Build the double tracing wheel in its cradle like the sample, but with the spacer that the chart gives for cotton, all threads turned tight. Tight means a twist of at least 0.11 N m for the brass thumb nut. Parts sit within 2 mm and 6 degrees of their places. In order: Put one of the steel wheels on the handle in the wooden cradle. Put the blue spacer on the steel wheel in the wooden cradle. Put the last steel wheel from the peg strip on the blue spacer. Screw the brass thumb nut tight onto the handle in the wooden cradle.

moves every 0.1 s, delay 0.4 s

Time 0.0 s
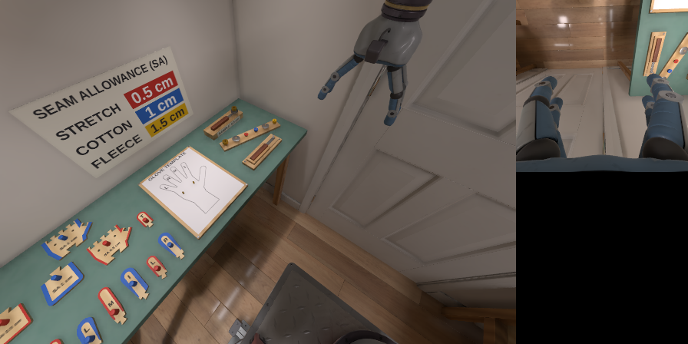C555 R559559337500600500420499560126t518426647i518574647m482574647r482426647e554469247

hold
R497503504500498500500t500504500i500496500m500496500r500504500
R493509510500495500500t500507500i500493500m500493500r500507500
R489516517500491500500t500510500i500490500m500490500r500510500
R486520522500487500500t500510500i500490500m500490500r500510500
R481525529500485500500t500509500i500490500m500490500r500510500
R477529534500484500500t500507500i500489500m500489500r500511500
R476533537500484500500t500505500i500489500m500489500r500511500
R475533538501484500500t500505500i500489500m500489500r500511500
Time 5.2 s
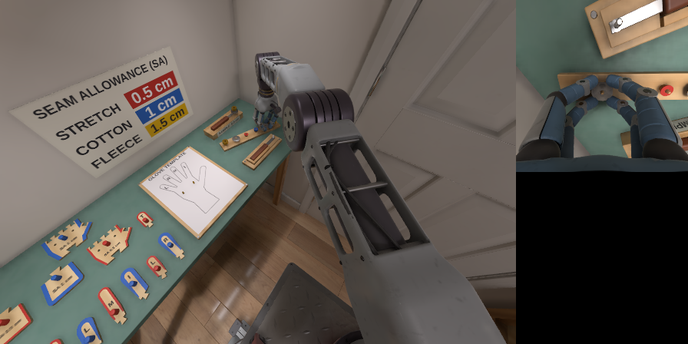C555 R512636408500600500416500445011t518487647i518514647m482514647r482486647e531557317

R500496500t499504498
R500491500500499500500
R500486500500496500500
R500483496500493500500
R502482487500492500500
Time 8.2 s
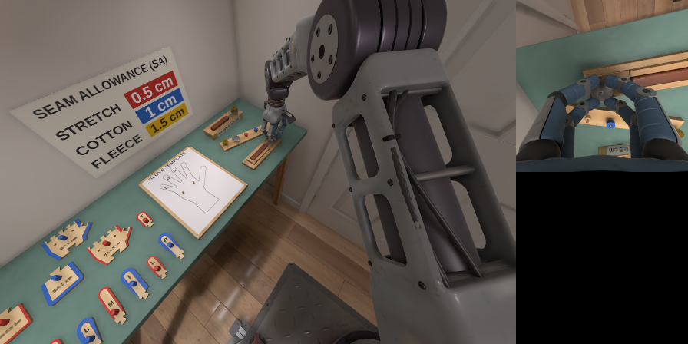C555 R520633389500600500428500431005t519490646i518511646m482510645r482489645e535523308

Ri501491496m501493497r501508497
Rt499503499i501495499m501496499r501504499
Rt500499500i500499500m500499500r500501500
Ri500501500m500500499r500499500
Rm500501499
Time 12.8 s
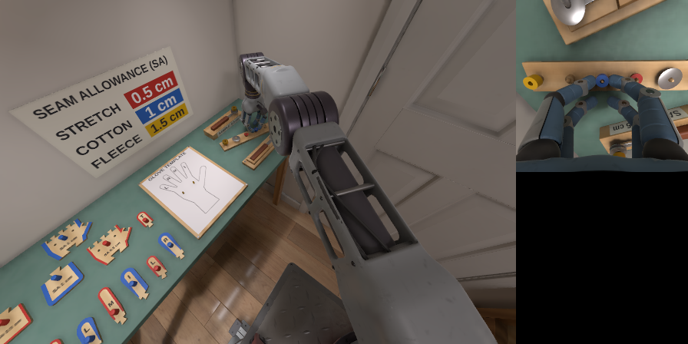C555 R499635406500600500417500445016t518485647i518517647m482515646r482486647e524558316

R500499500t500510496i500487495
R500496500
R500491500m500495499
R500484500t500509497
R506481496
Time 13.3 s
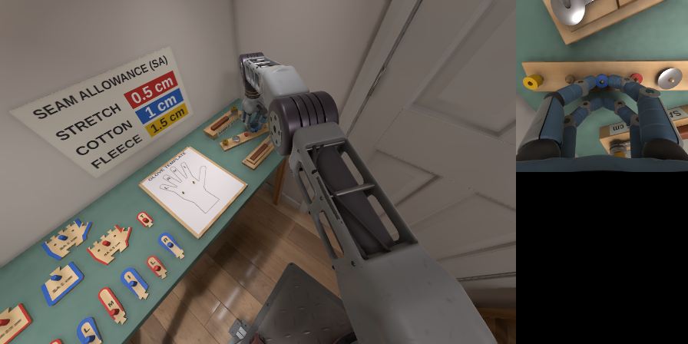C555 R499635406500600500417500445014t518485646i518515646m482507643r482494643e524558316

R517483490
R527489484
R531496481
R528499483
R523500487
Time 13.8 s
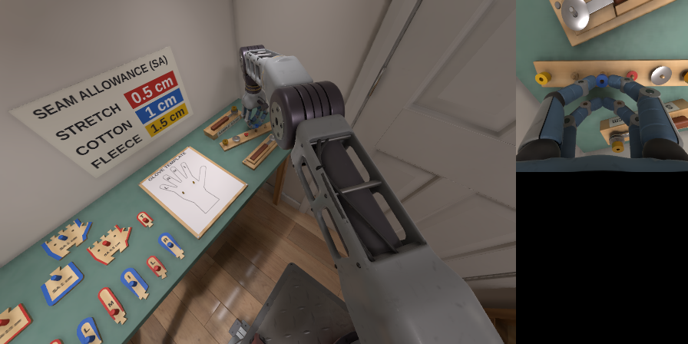C555 R500630405500600500417500445014t518486646i518515646m482507644r482494643e524553315

R514500491500500499500
R507500496
hold
hold
hold
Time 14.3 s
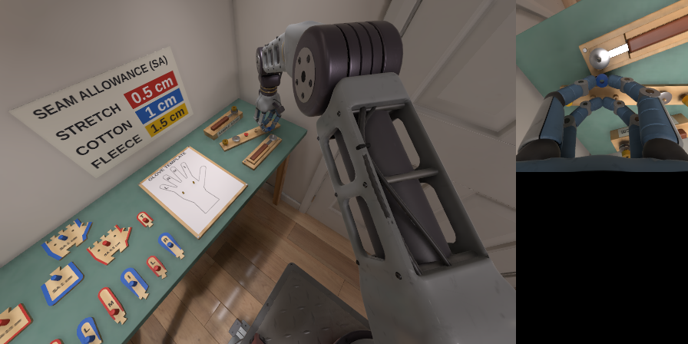C555 R514627397500600500416500445014t518486646i518515646m482506644r482494643e531532311

R503500495
R506501491
R507501490
R506503492
R503503495
R501504498
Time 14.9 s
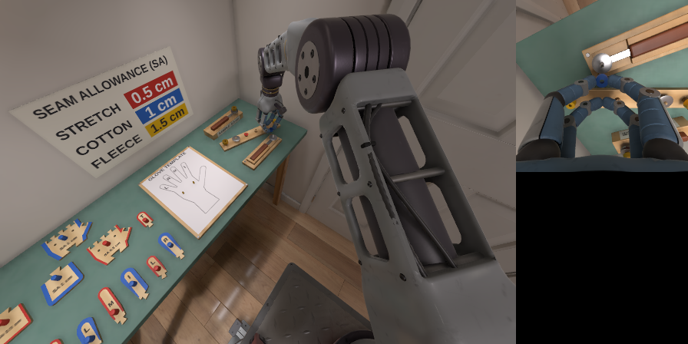C555 R515627396500600500416500445014t518486646i518515646m482506644r482494643e532529310

R500505500
R500506500
R500505500
R500504500
R500505500
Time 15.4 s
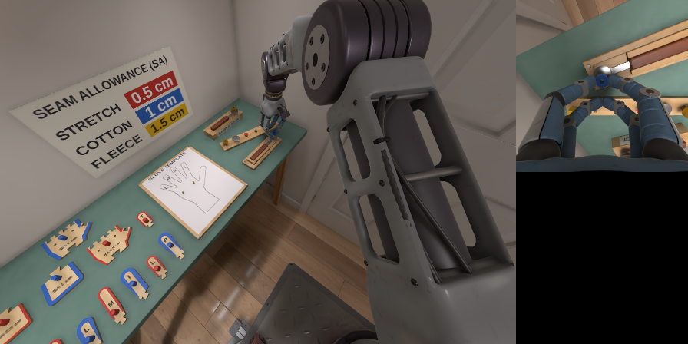C555 R518628392500600500416500445014t518486646i518515646m482506644r482494643e534526309

R500504500
R500503500
hold
hold
hold
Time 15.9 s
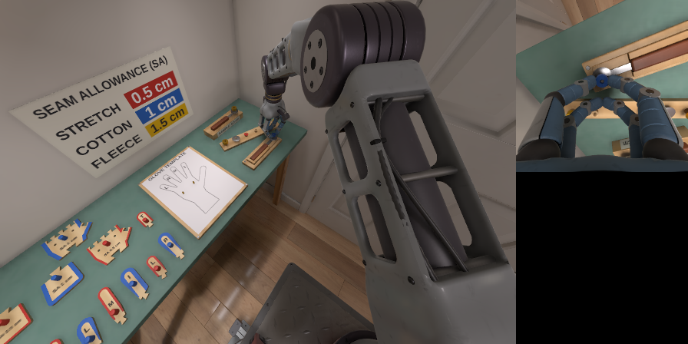C555 R518631392501600500416500445014t518486646i518515646m482506644r482494643e533527309

Rt500507497i500490497m500497499r500503499
Rt500502499i500497499m500499499r500501499
Rt500499500i500501500m500501500r500499500
hold
Rt500499500m500501500r500499500
Rt500499500i500501500m500501500r500499500
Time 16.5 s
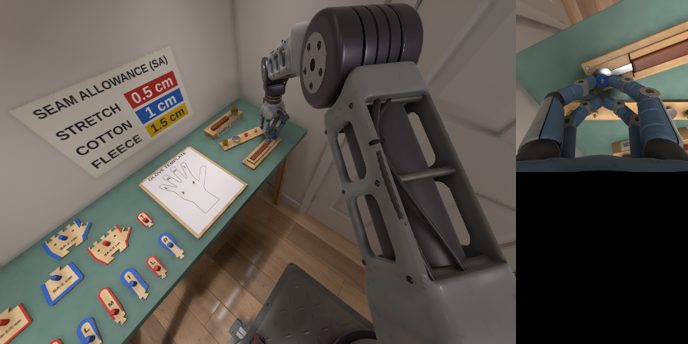C555 R518632392501600500416500445014t518486646i518516646m482507644r482494644e533527309

Rt500497500i500503500m500503500r500497500
Rt500495500i500506500m500509501r500491501
Rm500511502r500489502
Ri500503500m500510502r500490502
Ri500500501m500506502r500494502
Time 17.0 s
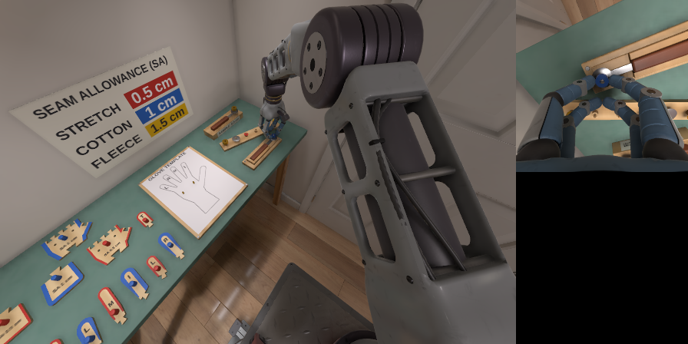C555 R518632392501600500416500445018t518484647i518517646m482508644r482492644e533527309

Ri500499500m500504501r500496501
R500499500r500498501
R500495500
R499489500
R493484499
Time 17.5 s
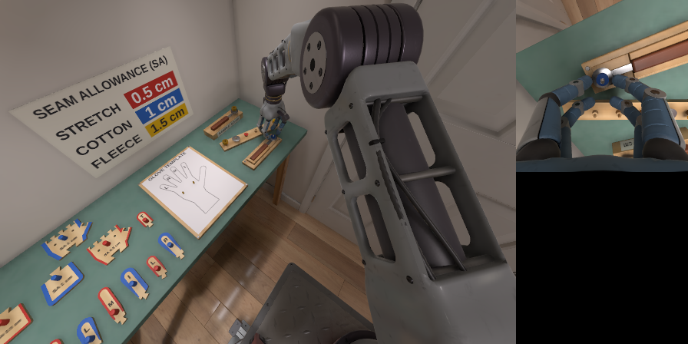C555 R518632392501600500416500445028t518479647i518523647m482520646r482480646e533527309

R484484498
R470489497
R458495496
R449500494
R448501494
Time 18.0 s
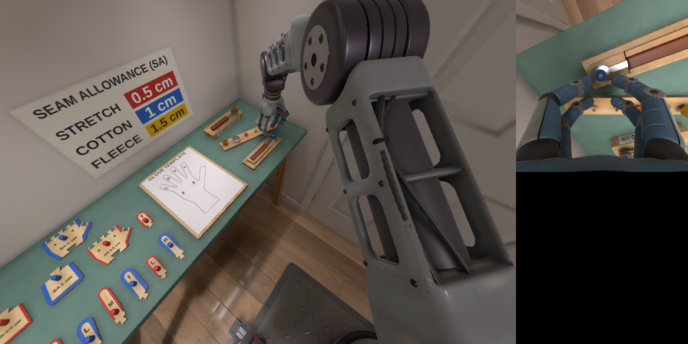C555 R516627392500600500416500445027t518479647i518522646m482521646r482479647e533525308

R451503495
R458503496
R467503496
R475503497
R486502499500501501500
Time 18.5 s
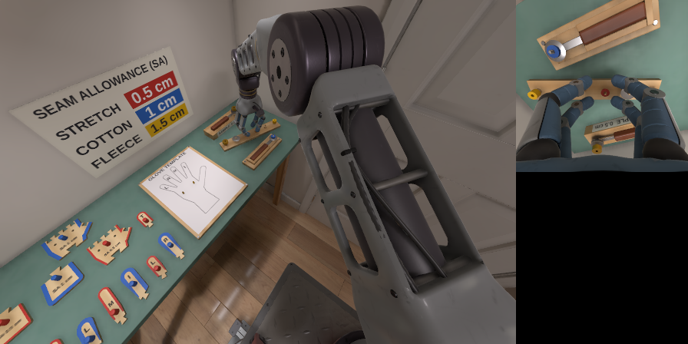C555 R494625390501600500416501445027t518479647i518522646m482521646r482479647e522527306

hold
hold
hold
R500508500t500502500i500499500m500499500r500502500
R500517500t500502499i500498499m500498499r500503499
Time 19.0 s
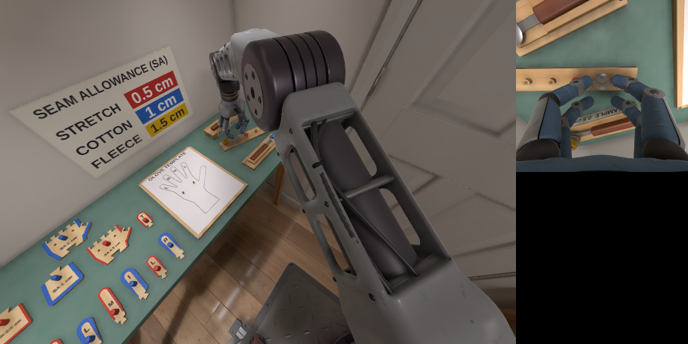C555 R480627388500600500416500446027t518479647i518522646m482521646r482479647e514533306

R500522500t500506498i500492498m500493498r500508498
R500518500t500501500i500498500m500498500r500501500
R500513500t500502500i500498500m500498500r500503500
R500509500t500498501i500502501m500502501r500497501
Rm500501501
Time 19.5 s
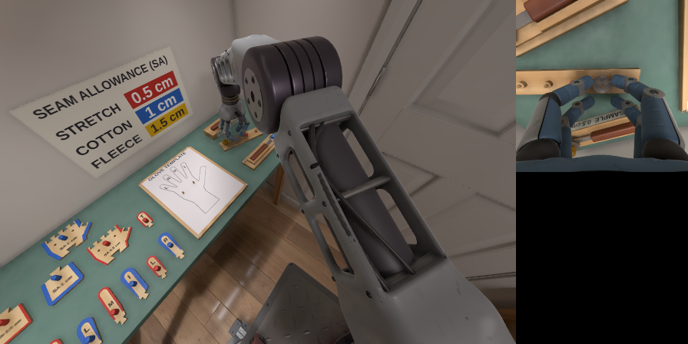C555 R481631388500600500416500446024t518480646i518521646m482520646r482481646e514535306

hold
hold
hold
Rt500501500i500499500m500499500r500501500
Rt500504500i500496500m500495500r500504500
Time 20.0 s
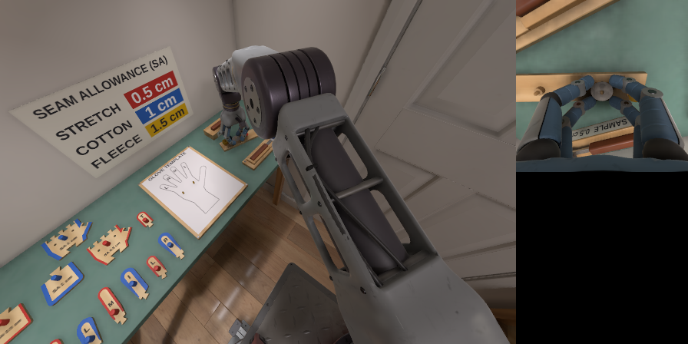C555 R481636388500600500416500446021t518481646i518518646m482519646r482482646e513538307

hold
Rt500504500i500496500m500495500r500504500
Rt500504500i500496500m500495500r500504500
Rt500504500i500496500m500495500r500504500
Rt500499500i500501500m500499500r500505500
Rt500502499i500496499m500496498r500504499
Rt500506497i500491496m500491496r500508496
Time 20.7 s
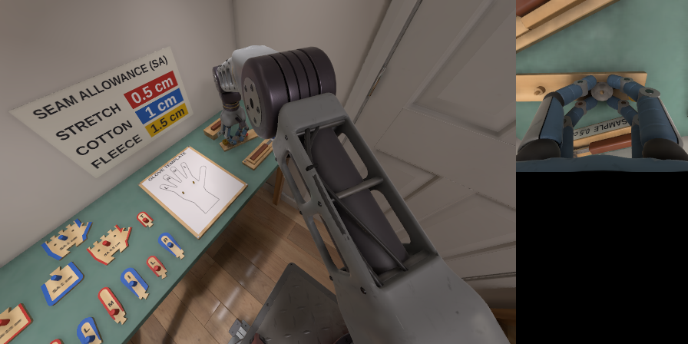C555 R481636388500600500416500446014t518485646i518515646m482515647r482485646e513538307

Rt500507497i500490496m500490496
hold
R500498500i500492497
R500494500m500493497
R500488500
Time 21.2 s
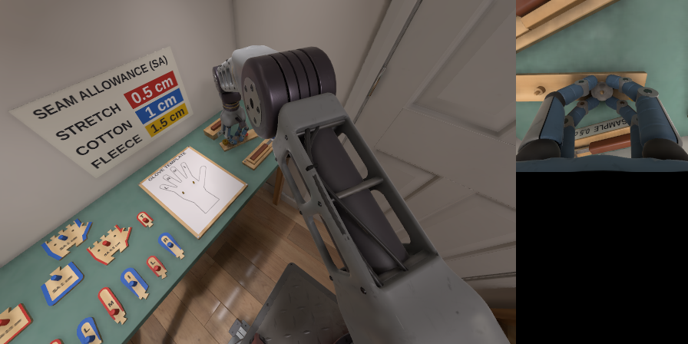C555 R481636388500600500416500446010t518487646i518513646m482512646r482488646e513538307

R502483500
R511481502
R523484504
R535490507
R543496508
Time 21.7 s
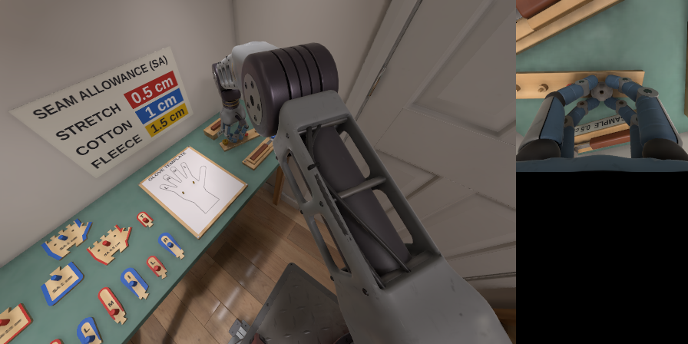C555 R481633388500600500416500446009t519487646i518513646m482511646r482488646e514537307

R548500510
R547500509
R542501508
R535500507
R527500506
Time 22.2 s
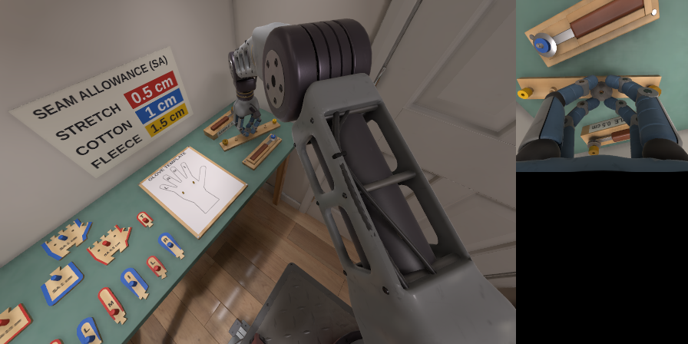C555 R496627391500600500416500446009t519487646i518513646m482510645r482488645e521530307

R520500504
R510500502
R504500501
hold
Rm501495498
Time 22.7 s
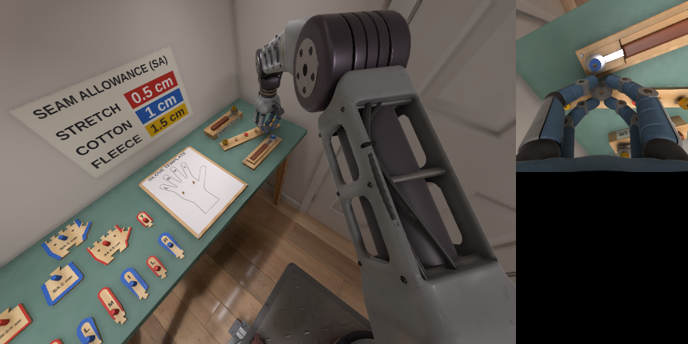C555 R513627395500600500416500446009t519487646i518513646m482510645r482488645e531529310

hold
R502500495
R507500488
R511501483
R510503483
R507504488
R503505494
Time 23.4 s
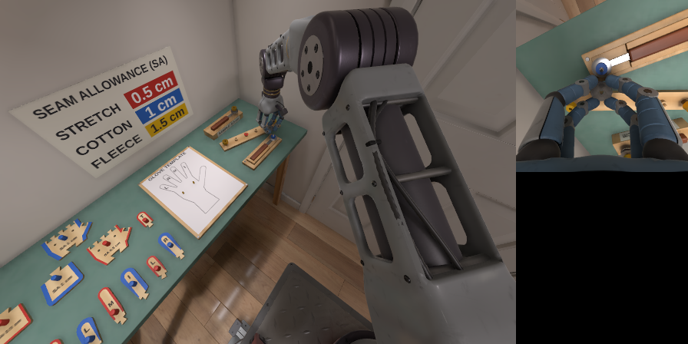C555 R516628395500600500416500446009t519487646i518513646m482510645r482488645e533528309

R501506499
R500506500
R500505500t499506498i501491497m501495499r501505499
R500504500
R500504500
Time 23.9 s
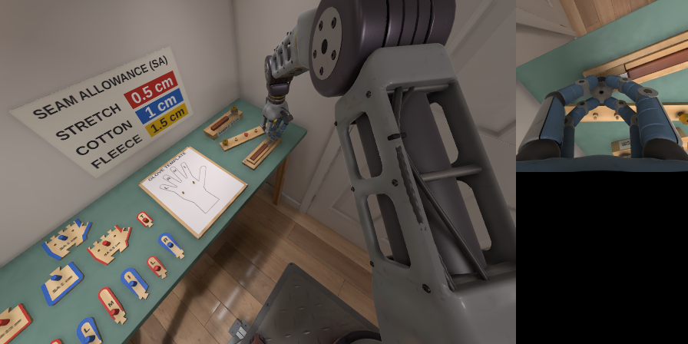C555 R520629388500600500416500446009t519487646i518513646m482510645r482488645e535521307

Ri501491497m501495498r501506498
Ri501491496m501494497r501507497
hold
Ri501491496m501494497r501507497
Rt499505498i501493497m501496498r501505498
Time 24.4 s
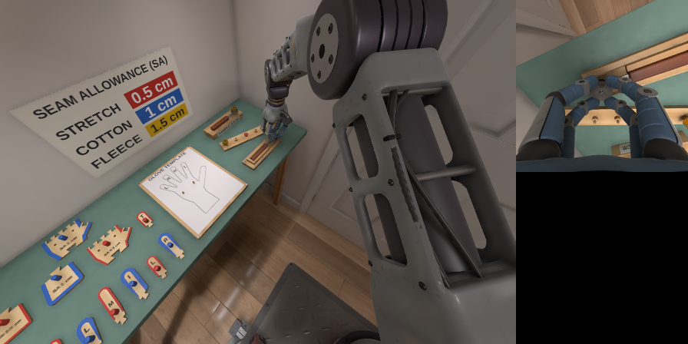C555 R520632388500600500416500446009t519487646i518513646m482511646r482488646e535523307

Rt500502499i500498499m500499499r500502499
Rt500499500i500501500m500501500r500499500
hold
Rt500499500m500501500r500499500
Rt500499500i500501500m500501500r500499500
